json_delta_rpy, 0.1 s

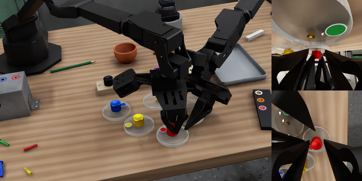R 527 -125 753, 1 0 -100, 99 -13 1, 32. L 509 -103 742, 52 -63 -57, 77 63 0, 36. Camera 1090 -263 1258, -81 10 -57, 18 98 -9

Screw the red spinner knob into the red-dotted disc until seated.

{"right": {"position": {"x": -0.9, "y": -0.7, "z": -0.1}, "rotation": {"roll": -0.2, "pitch": 0.3, "yaw": 11.9}}}
